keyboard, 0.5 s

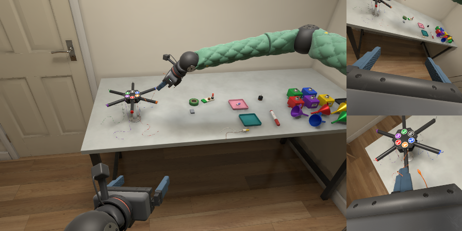R -63 541 958, -66 73 19, 27 0 96, 0. L -71 455 340, 26 44 86, 96 -22 -18, 110. Camera 1582, 1 60 80, 100 -1 0

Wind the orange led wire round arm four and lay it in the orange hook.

R> a44 f49 s82 i1 e2 j3 L> s1
